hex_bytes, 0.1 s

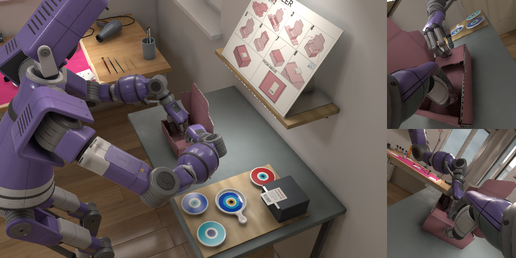R -16 1032 1076, -20 91 37, -33 -41 85, 25, tips 15 22 124, 21 60 125, 4 62 125, -12 60 121. L -71 1074 1184, 0 100 0, -80 0 60, 5, tips 15 -33 124, 15 -61 125, 7 -44 75, -10 -40 66. Base. Camera 1891, 0 66 75, 100 0 0

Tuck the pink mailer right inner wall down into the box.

7FC7FB81C88F80380AC1C8008008008007F1800800800800800811800800800800800800800F4F800800800800800800800800800800800800800800800
